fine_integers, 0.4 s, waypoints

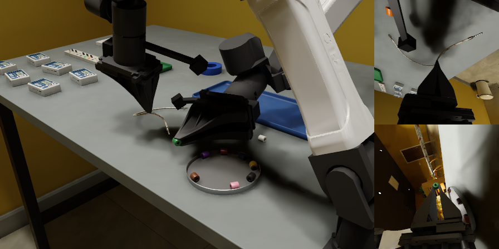R 367 286 48, -14 96 -24, -1 -24 -97, 11. L 483 250 61, 24 -6 -97, -22 97 -11, 0. Camera -32 698 358, 61 -65 -45, -75 -66 -5
36709,28571,4796,-18094,-907,1404,1089,48328,25038,6096,-3386,28882,-1281,0

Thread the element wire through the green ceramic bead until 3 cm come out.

37223,28455,4597,-18227,-285,1432,934,48292,25008,6176,-3211,29269,-956,0
